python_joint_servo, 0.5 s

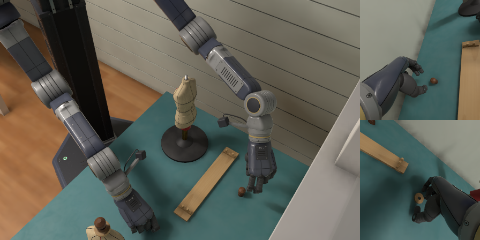R joints -24 34 22 48 -5 -43 -12, 619 -59 3, -1 0 -100, 96 27 0, 29, tips 16 16 107, 16 77 108, 6 43 74, -10 40 66, -21 39 60. L joints 21 57 -37 28 55 -50 -42, 697 257 87, 0 -1 -100, -89 45 0, 36, tips 15 -21 125, 24 -72 125, 6 -72 125, -10 -40 66, -21 -40 60. Torso joints 607. Base. Camera 1048 -194 989, -55 33 -77, 51 86 1
right.servo_j([-0.418, 0.589, 0.383, 0.829, -0.083, -0.753, -0.207])
right.gripper.move(0.029)
right.move_thumb(0.016, 0.016, 0.107)
right.move_index(0.016, 0.077, 0.108)
right.move_middle(0.006, 0.043, 0.074)
right.move_ring(-0.010, 0.040, 0.066)
right.move_little(-0.021, 0.039, 0.060)
left.servo_j([0.371, 0.989, -0.642, 0.494, 0.956, -0.874, -0.728])
left.gripper.move(0.036)
left.move_thumb(0.015, -0.021, 0.125)
left.move_index(0.024, -0.072, 0.125)
left.move_middle(0.006, -0.072, 0.125)
left.move_ring(-0.010, -0.040, 0.066)
left.move_little(-0.021, -0.040, 0.060)
torso.move(0.607)
base.move(0.000, 0.000, 0.000)

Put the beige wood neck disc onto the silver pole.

right.servo_j([-0.410, 0.594, 0.382, 0.787, -0.083, -0.714, -0.210])
right.gripper.move(0.028)
right.move_thumb(0.016, 0.019, 0.107)
right.move_index(0.016, 0.075, 0.107)
right.move_little(-0.021, 0.039, 0.059)
left.servo_j([0.367, 0.992, -0.641, 0.486, 0.958, -0.872, -0.731])
left.move_ring(-0.010, -0.040, 0.067)
